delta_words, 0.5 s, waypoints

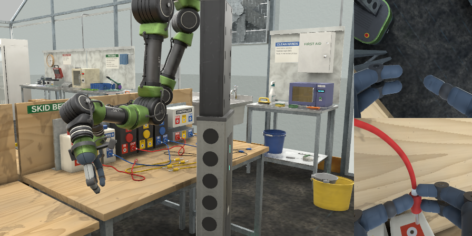R -421 476 1585, -29 95 -15, -58 -30 -76, 5, tips 0 -8 125, 12 13 130, -12 16 130. L -216 343 883, 26 97 4, 14 0 -99, 27, tips 0 23 130, 12 -22 131, -12 -21 131. Base. Camera 546, 0 16 99, 100 0 0

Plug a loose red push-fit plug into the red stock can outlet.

R left 23 down 25 away 24 cw 2 tipleft 1 close 5t500510494i500488493m500489494 L left 1 open 1t500500500i500500500m500500500 B500500500
